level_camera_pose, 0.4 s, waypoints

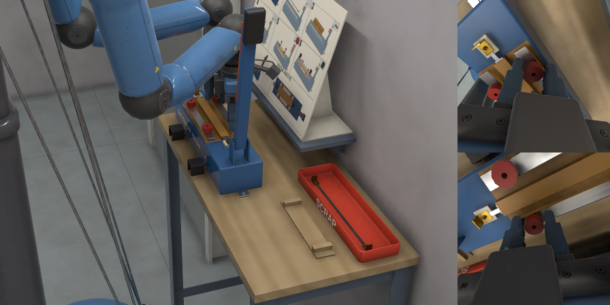R 16 877 1538, 0 100 0, -7 0 100, 29. L -26 877 1661, 0 100 0, 90 0 -44, 29. Base. Camera 974, 0 53 85, 100 0 0
R504719634500600500493500600029 L493719665500600500590500456029 B500500500

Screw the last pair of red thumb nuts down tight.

R504720634500600500493500600013 L493719665500600500590500456013
